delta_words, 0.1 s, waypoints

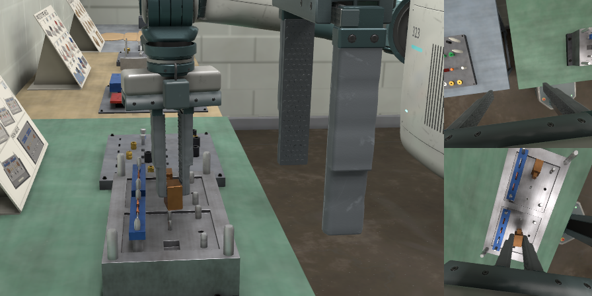R -65 319 854, 1 100 1, 96 -1 26, 21. L 70 158 444, 0 100 0, -12 0 99, 128. Base. Camera 435, 0 29 96, 100 -1 0

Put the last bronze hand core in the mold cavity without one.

R right 1 down 26 near 44 tipnear 1 cw 8 close 21 L right 0 tipaway 0 B500500500
